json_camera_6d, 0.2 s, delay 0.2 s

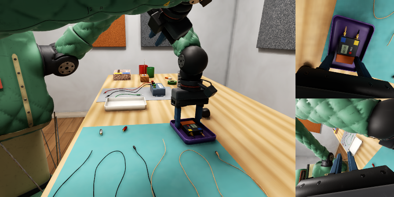R 24 -171 509, -24 19 95, 60 80 -1, 18. L 134 85 607, -1 96 28, -97 6 -24, 61. Camera 285, 0 -95 -31
{"right": {"position": [0.024, -0.171, 0.509], "rotation": [0.767, -0.565, 0.304, 0.597, 0.802, -0.014], "gripper": 0.018}, "left": {"position": [0.134, 0.085, 0.607], "rotation": [0.245, 0.280, -0.928, -0.969, 0.056, -0.239], "gripper": 0.061}}

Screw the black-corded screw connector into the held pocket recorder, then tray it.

{"right": {"position": [0.024, -0.171, 0.509], "rotation": [0.767, -0.565, 0.304, 0.596, 0.803, -0.014], "gripper": 0.018}, "left": {"position": [0.134, 0.070, 0.603], "rotation": [0.245, 0.277, -0.929, -0.970, 0.057, -0.238], "gripper": 0.061}}
